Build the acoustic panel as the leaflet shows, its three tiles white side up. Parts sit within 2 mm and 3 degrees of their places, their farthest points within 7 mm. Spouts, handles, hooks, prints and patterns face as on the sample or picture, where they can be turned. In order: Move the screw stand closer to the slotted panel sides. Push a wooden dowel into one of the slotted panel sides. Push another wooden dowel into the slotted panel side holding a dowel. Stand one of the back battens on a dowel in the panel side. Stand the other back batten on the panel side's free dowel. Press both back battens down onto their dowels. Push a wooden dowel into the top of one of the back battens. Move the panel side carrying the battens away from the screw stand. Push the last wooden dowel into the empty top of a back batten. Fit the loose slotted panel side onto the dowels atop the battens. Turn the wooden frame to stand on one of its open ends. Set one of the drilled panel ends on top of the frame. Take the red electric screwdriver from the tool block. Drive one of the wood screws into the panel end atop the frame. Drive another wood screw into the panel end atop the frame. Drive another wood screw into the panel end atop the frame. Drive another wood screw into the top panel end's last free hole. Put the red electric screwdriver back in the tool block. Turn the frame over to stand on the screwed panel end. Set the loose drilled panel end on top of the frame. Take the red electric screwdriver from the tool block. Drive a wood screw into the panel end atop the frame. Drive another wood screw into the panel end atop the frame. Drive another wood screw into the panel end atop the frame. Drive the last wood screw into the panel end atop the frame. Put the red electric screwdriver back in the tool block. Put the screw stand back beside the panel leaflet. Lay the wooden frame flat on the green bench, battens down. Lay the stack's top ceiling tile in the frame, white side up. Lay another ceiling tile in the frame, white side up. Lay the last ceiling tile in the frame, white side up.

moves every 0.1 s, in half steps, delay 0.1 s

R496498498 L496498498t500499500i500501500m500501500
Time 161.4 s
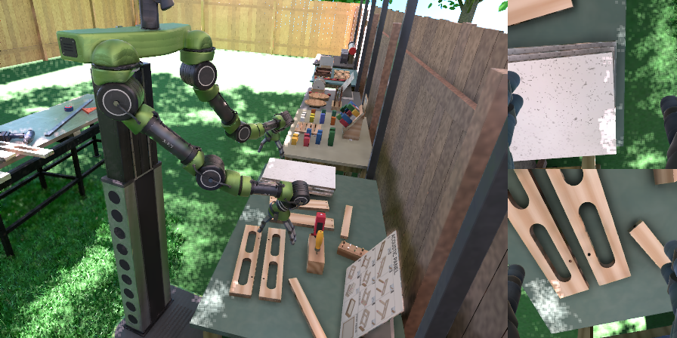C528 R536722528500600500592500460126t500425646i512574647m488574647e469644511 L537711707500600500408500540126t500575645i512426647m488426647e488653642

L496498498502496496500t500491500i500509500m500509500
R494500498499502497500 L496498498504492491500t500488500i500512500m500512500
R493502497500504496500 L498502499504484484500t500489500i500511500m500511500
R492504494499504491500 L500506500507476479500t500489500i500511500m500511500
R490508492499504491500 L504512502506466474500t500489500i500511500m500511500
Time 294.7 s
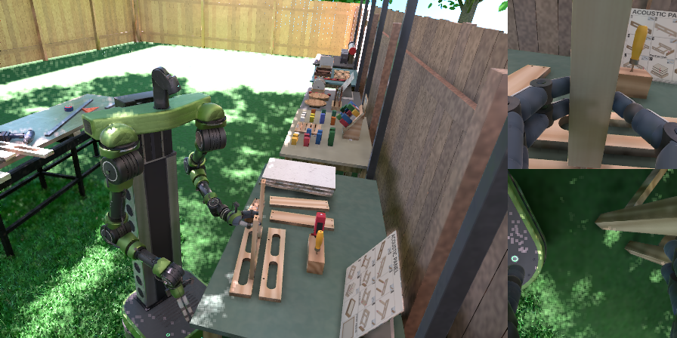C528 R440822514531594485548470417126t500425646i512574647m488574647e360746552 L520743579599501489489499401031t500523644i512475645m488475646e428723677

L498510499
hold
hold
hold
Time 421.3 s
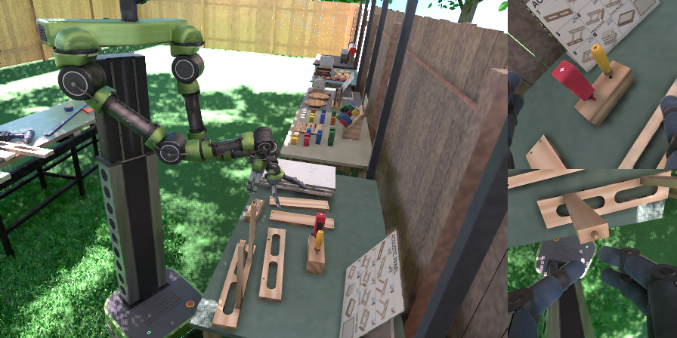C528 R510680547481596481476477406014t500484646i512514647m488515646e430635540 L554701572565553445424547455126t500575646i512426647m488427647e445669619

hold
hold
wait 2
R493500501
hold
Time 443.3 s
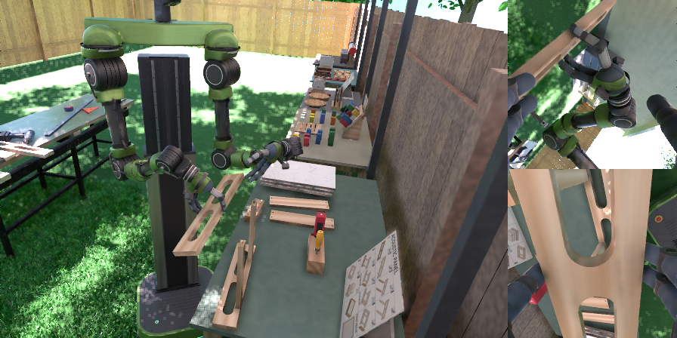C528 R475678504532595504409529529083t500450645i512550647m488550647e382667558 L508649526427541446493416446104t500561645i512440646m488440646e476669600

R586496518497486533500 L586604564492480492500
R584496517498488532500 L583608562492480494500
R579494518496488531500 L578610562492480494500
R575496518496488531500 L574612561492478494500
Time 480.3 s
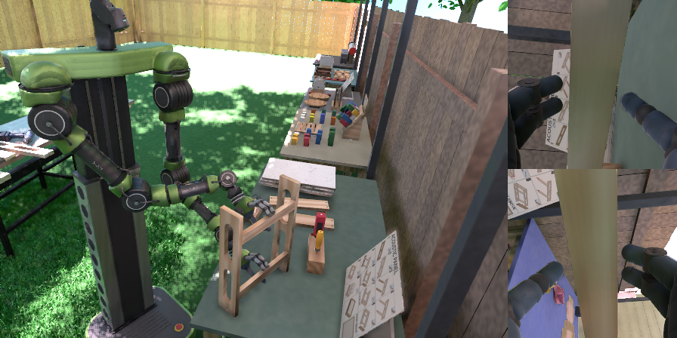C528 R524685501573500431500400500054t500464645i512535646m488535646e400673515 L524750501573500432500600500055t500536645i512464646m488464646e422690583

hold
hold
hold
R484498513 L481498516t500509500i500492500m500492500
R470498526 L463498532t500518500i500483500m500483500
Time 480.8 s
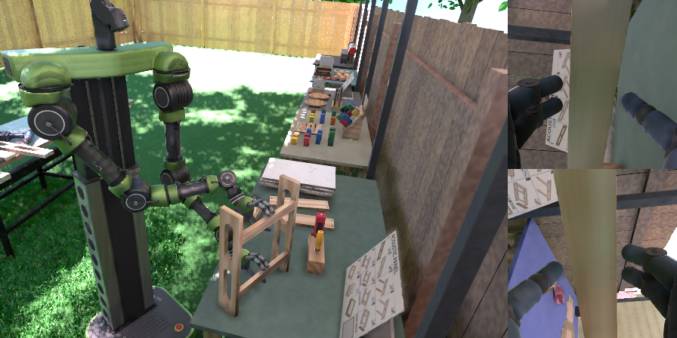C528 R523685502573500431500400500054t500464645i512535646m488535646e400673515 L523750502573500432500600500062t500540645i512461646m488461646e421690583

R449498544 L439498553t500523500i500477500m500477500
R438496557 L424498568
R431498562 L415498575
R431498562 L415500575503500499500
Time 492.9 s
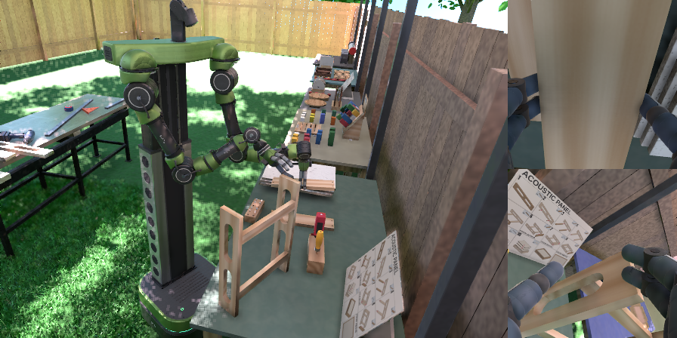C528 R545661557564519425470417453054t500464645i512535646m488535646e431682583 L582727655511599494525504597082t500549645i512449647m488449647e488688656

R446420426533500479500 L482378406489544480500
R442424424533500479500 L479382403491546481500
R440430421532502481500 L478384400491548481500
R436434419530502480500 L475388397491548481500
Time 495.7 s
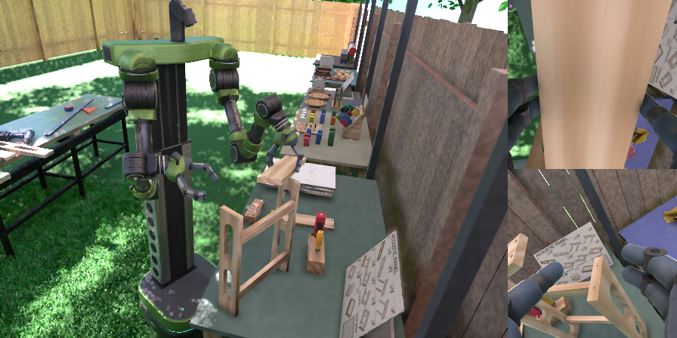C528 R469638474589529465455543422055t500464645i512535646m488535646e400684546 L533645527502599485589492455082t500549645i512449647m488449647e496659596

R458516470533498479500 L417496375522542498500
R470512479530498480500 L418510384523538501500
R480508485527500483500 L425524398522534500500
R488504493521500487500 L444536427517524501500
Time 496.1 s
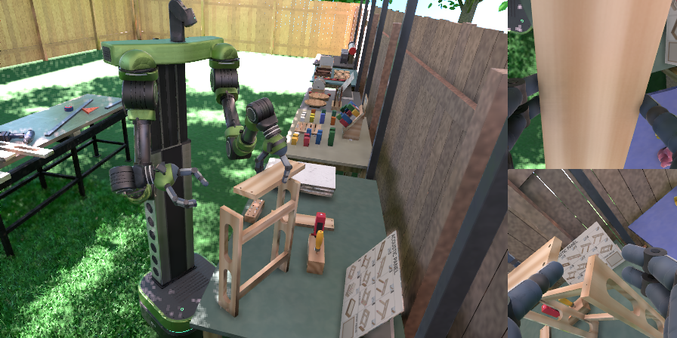C528 R464640470592525470461559430055t500464645i512535646m488535646e397684546 L521647509500600498578499437082t500549645i512449647m488449647e491649585

R494502498515500489500 L466540458
R497500503509500493500 L485532485
L494518498500502500500
hold
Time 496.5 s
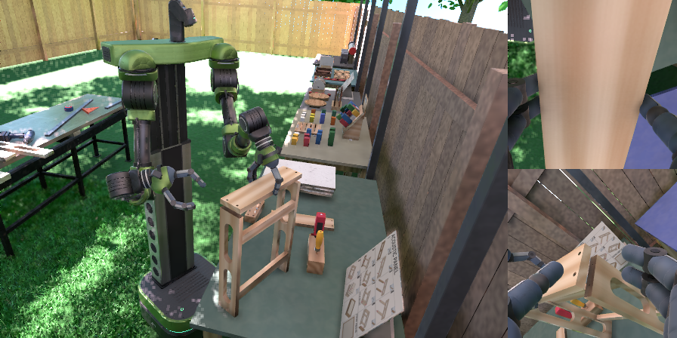C528 R464641469593523471463565433055t500464645i512535646m488535646e397684547 L518652505500600501575501434082t500549645i512449647m488449647e488648584

hold
hold
hold
L500498504
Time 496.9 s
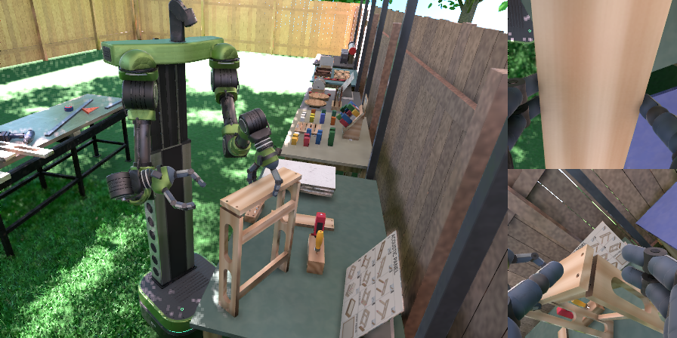C528 R463641469593523471463565433055t500464645i512535646m488535646e397684547 L518652505500600501575500434082t500549645i512449647m488449647e488648584

hold
R503496508
hold
hold
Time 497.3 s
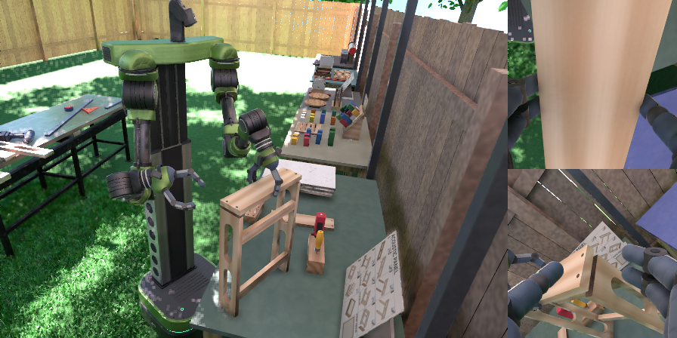C528 R464641470593523471463565433055t500464645i512535646m488535646e397684548 L518652505500600501575500434082t500549645i512449647m488449647e488648584

hold
R500498506
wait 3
L500504506
L500512511
hold
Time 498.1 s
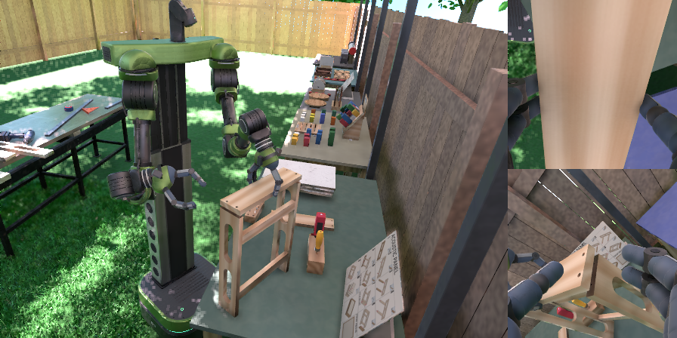C528 R464641470593523471463565433055t500464645i512535646m488535646e397684548 L518653505500600501575500434082t500549645i512449647m488449647e488649584

hold
hold
hold
hold
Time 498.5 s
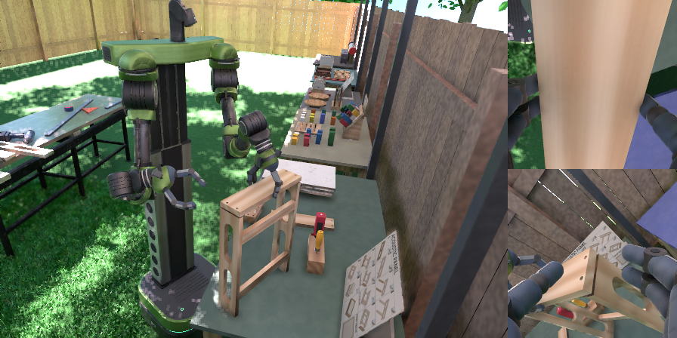C528 R464641470593523471463565433055t500464645i512535646m488535646e397684548 L518654506500600501575500434082t500549645i512449647m488449647e488650585

hold
hold
L501498507
hold
hold
L500496506
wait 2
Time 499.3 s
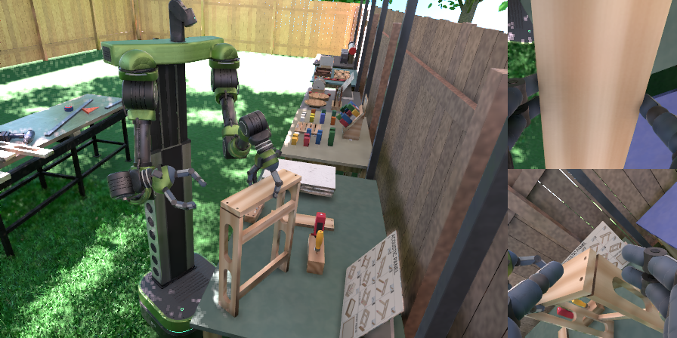C528 R464641470593523471463565433055t500464645i512535646m488535646e397684548 L518655506500600501575500434082t500549645i512449647m488449647e488650585

hold
L499498502501502503500
L497500501
L497504501
L497506501
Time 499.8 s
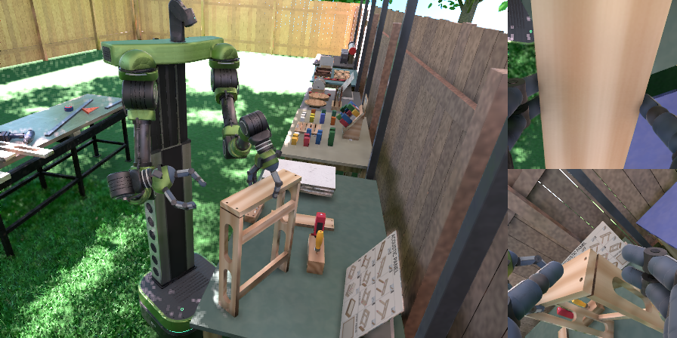C528 R464641470593523471463565433055t500464645i512535646m488535646e397684548 L518655506499600501575502433082t500549645i512449647m488449647e488650585

hold
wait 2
L500496504
L500492504
hold
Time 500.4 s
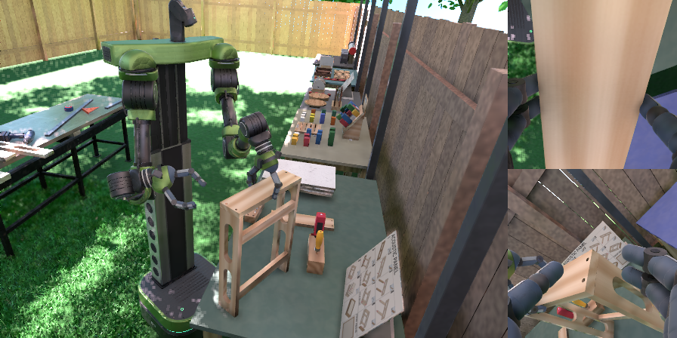C528 R464641470593523471463565433055t500464645i512535646m488535646e397684548 L518656506499600501574501433082t500549645i512449647m488449647e488650585

L500494504499500497500
L500500504
L498504504
hold
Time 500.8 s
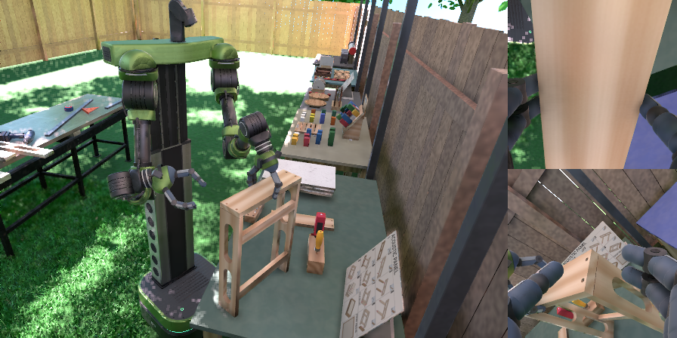C528 R464641470593523471463565433055t500464645i512535646m488535646e397684548 L518656506500600501575501433082t500549645i512449647m488449647e488651585

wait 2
L500498504
L500494504
L500494504500498500500
L501496503
L499500502
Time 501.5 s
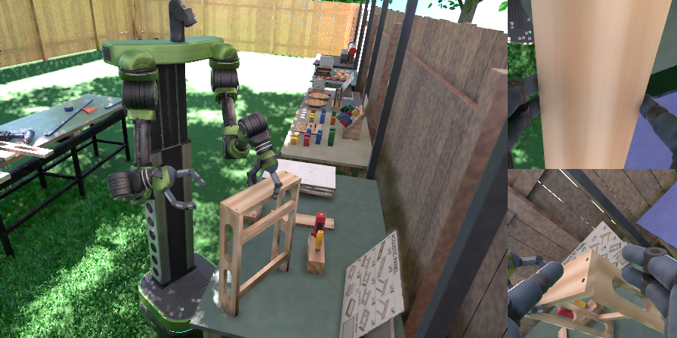C528 R464641470593523471463565433055t500464645i512535646m488535646e397684548 L518656506500600501575501434082t500549645i512449647m488449647e488651585

L498502504
hold
hold
hold
R501498503
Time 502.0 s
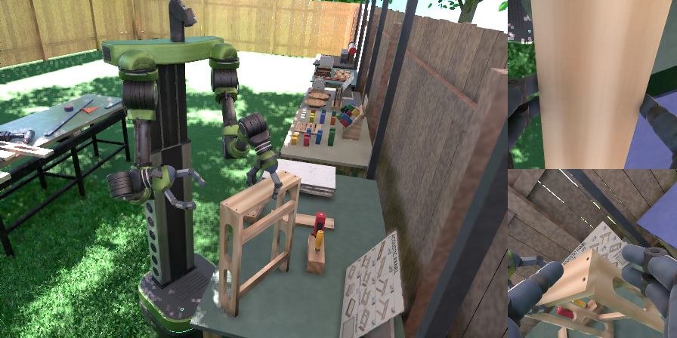C528 R464641470593523471463565433055t500464645i512535646m488535646e397684548 L518656506500600501575501434082t500549645i512449647m488449647e487651585

hold
hold
L500496504
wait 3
L500498504t500482499i500515499m500515499
Lt500497500i500503500m500503500
Lt500501500i500499500m500499500
Lt500502500i500498500m500498500
Lt500503500i500497500m500497500
Lt500508500i500494500m500494500
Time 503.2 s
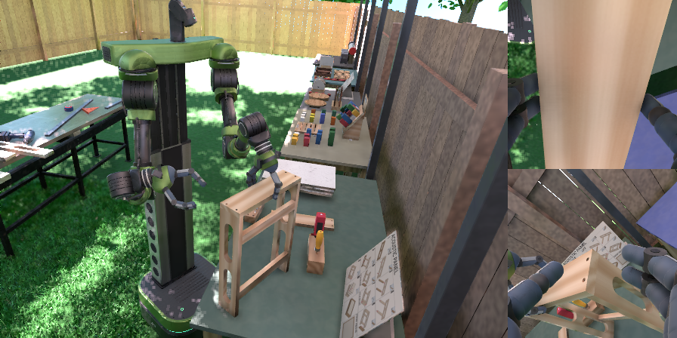C528 R464641470593523471463565433055t500464645i512535646m488535646e397684548 L518656506500600501575501434088t500552645i512446647m488446647e488651585

Lt500511500i500491500m500491500
Lt500508500i500495500m500495500
hold
hold
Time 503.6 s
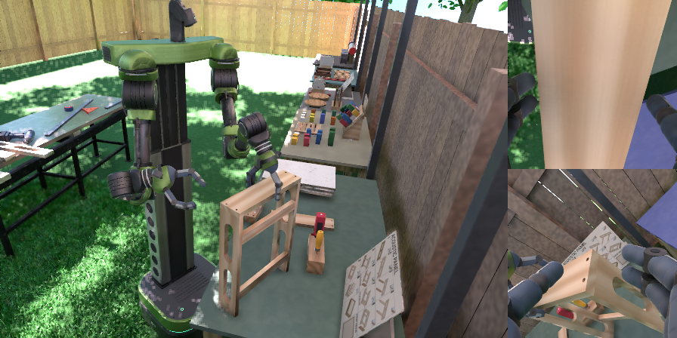C528 R464641470593523471463565433055t500464645i512535646m488535646e397684548 L518656506500600501575501434104t500561646i512440647m488440647e488651585

hold
Lt500500501
hold
hold
Lt500499500
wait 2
L498480504
L503462503
L517440501500498500500
L533434498
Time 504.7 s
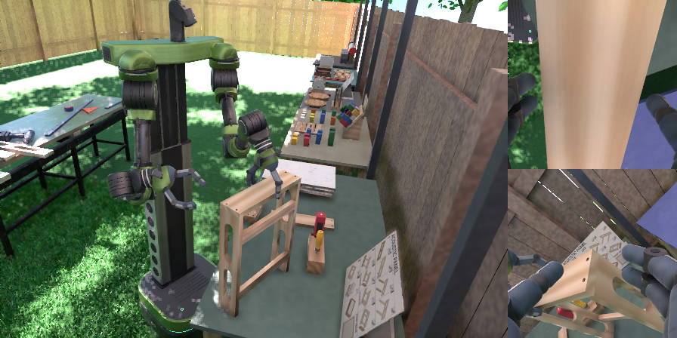C528 R464641470593523471463565433055t500464645i512535646m488535646e397684548 L518652506500600501575501434104t500561646i512440647m488440647e488648584

L533446498
hold
hold
hold
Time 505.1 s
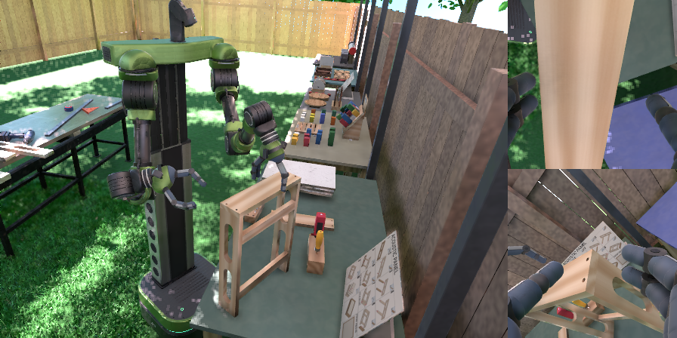C528 R464641470593523471463565433055t500464645i512535646m488535646e397684548 L522645505500600501576501435104t500561646i512440647m488440647e491644581

hold
L498496504
hold
hold
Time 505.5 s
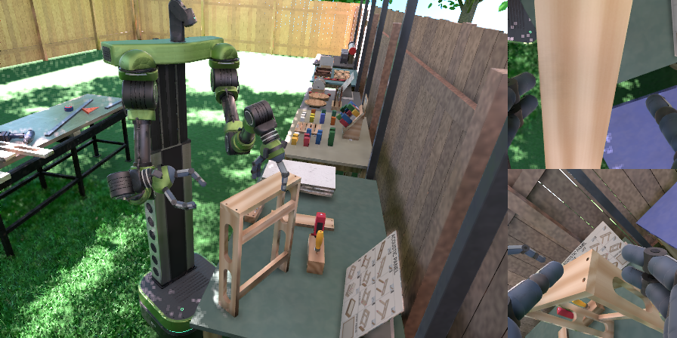C528 R464641470593523471463565433055t500464645i512535646m488535646e397684548 L522645505500600501576501435104t500561646i512440647m488440647e491643581

L544494503502494501500t500492500i500508500m500508500
L588492502503490499500t500489500i500512500m500512500
L629496508503484499500t500489500i500512500m500512500
L645508516503482499500t500489500i500512500m500512500
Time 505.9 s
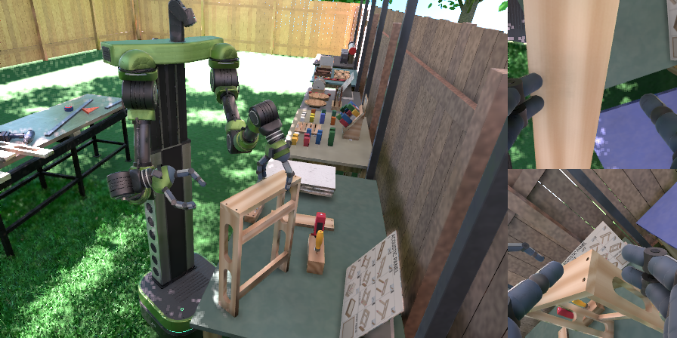C528 R464641470593523471463565433055t500464645i512535646m488535646e397684548 L534644505500600503579502439082t500550646i512451647m488451647e496640581

L646520528503480499500t500499500i500501500m500501500
L643532537503480499500t500488499i500509500m500509500
L635544549501478498500t500497500i500503500m500503500
L627554559501478498500t500495500i500505500m500505500
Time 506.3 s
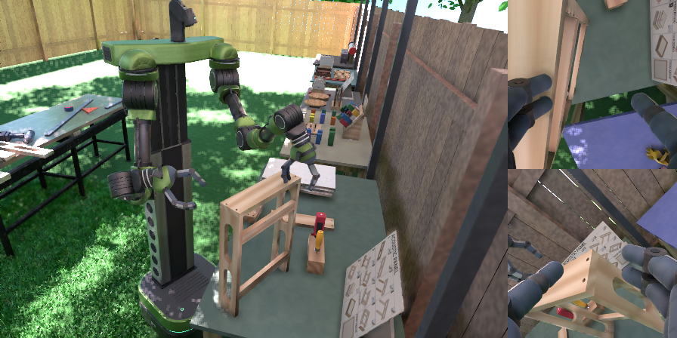C528 R464641470593523471463565433055t500464645i512535646m488535646e397684548 L553649509500600504584502446067t500542645i512458647m488458647e506637583

L618566570499478497500t500489499i500508499m500508499
L608574579499478497500t500474494i500520497m500520497
L599582586498478499500t500494499i500505499m500505499
L588588590498478499500t500509501i500495501m500495501
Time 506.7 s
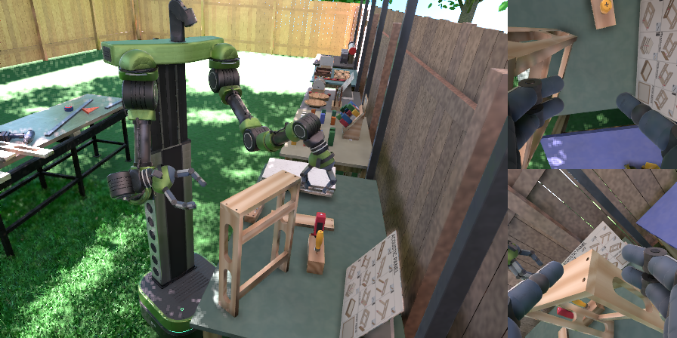C528 R464641470593523471463565433055t500464645i512535646m488535646e397684548 L570659519500600504590502456037t500525643i512471645m488471645e513642590

L576594594498480499500
L565598598498480499500
L556600601498480499500
L546604603498480499500
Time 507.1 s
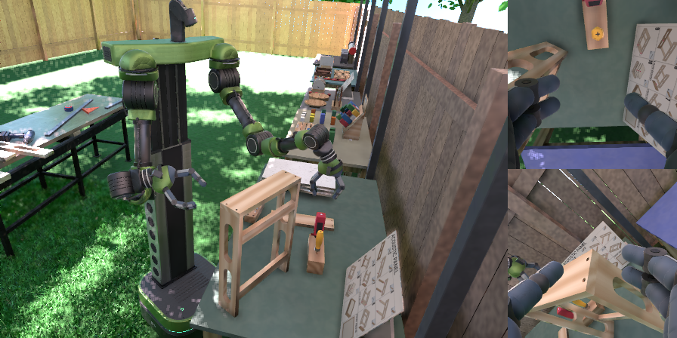C528 R464641470593523471463565433055t500464645i512535646m488535646e397684548 L581674533500600503594501466061t500540645i512461647m488461647e516652600

L540608603496482498500
L532610602496484498500
L523614601496484498500
L518614598496484498500
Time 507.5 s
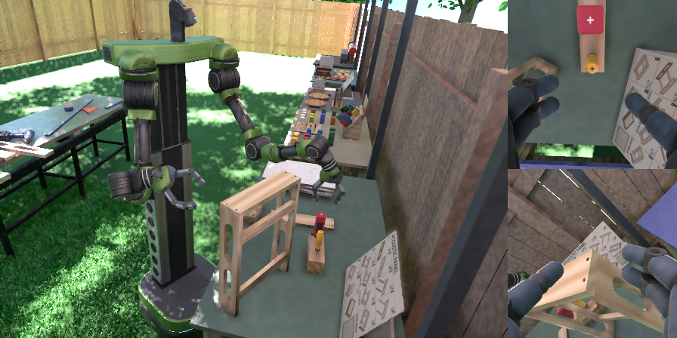C528 R464640470593523471463565433055t500464645i512535646m488535646e397684548 L587690548500600501597500475062t500540645i512461647m488461647e514663612

L510614591498486499500
L507610578498490499500
L502594557498492499500
L500576537
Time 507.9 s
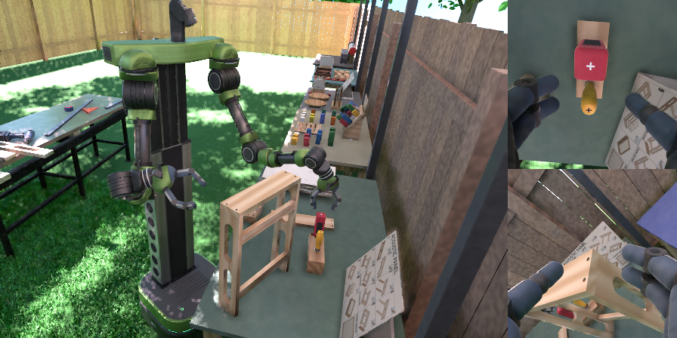C528 R464640470593523471463565433055t500464645i512535646m488535646e397684548 L589709561500600500598500482062t500540645i512461647m488461647e510672622

L499548519
hold
hold
hold
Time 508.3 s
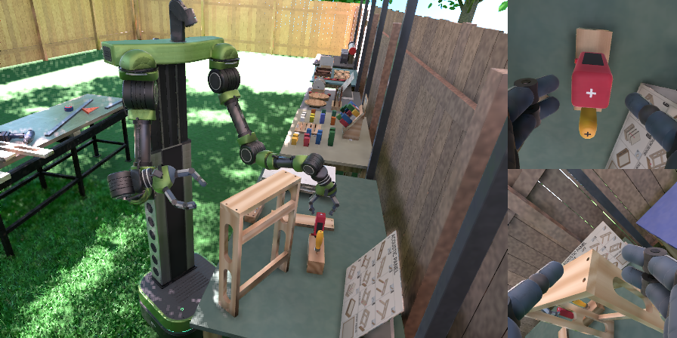C528 R464641470593523471463565433055t500464645i512535646m488535646e397684548 L589713562500600499598499482062t500540645i512461647m488461647e508673624

hold
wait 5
L498516499
L498534499
L498554499
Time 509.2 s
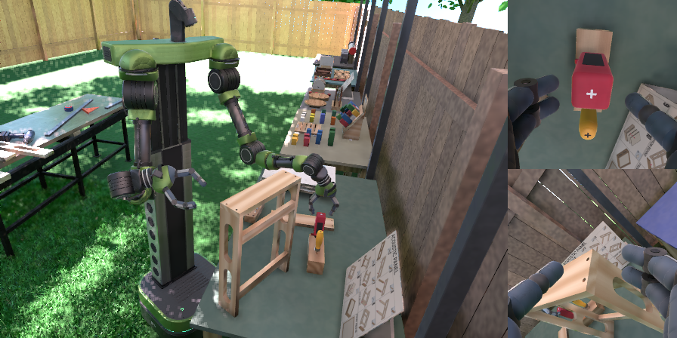C528 R464640470593523471463565433055t500464645i512535646m488535646e397684548 L589714562500600500598499482062t500540645i512461647m488461647e508674624

L499564502503498499500
L499570502
L499572502
L499574502500500500500
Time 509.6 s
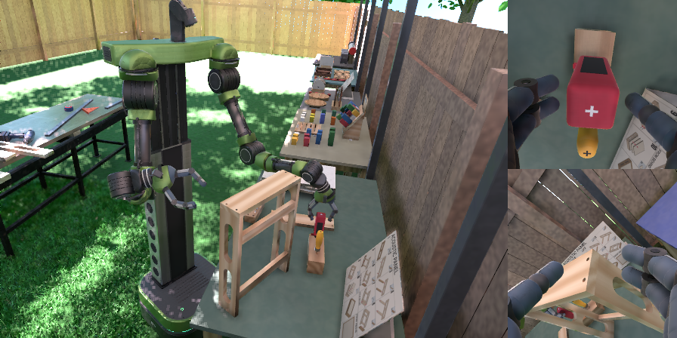C528 R464640470593523471463565433055t500464645i512535646m488535646e397684548 L589724562501600501599500483062t500540645i512461647m488461647e507674624

L499572502
L498564504
L498552504
L498534504
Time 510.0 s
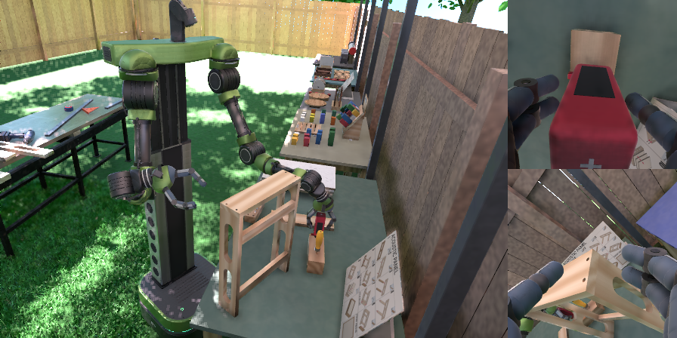C528 R464640470593523471463565433055t500464645i512535646m488535646e397684548 L589735562500600501599500483062t500540645i512461647m488461647e508674624

hold
L499506502
L499502502
hold
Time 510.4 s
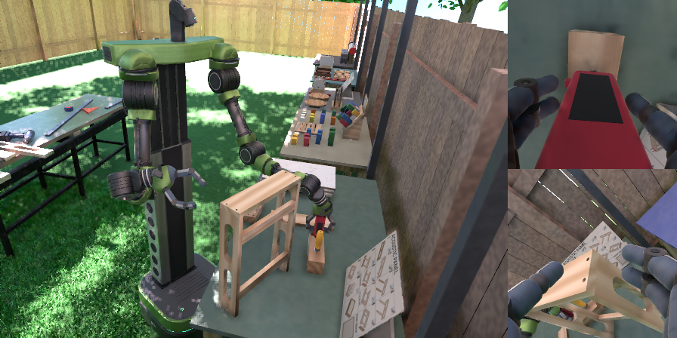C528 R464640470593523471463565433055t500464645i512535646m488535646e397684548 L589738562500600501599500483062t500540645i512461647m488461647e508674624

hold
Lt500496500i500504500m500504500
Lt500488500i500512500m500512500
Lt500488500i500512500m500512500
Lt500488500i500512500m500512500
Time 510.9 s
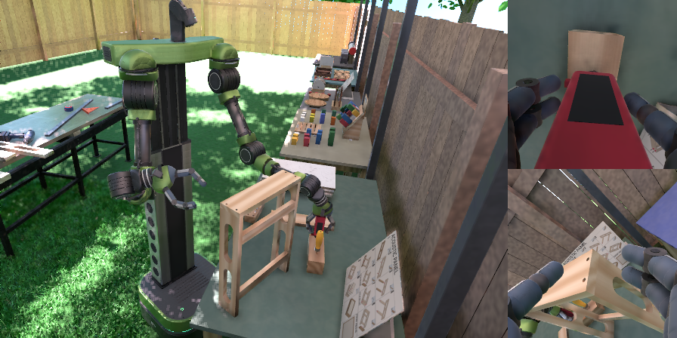C528 R464640470593523471463565433055t500464645i512535646m488535646e397684548 L589738562500600501599500483045t500531645i512469647m488469647e508674624

Lt500498500i500502500m500501500
Lt500487496i500510497m500510497
Lt500471488i500523492m500523492
Lt500458476i500535485m500535485
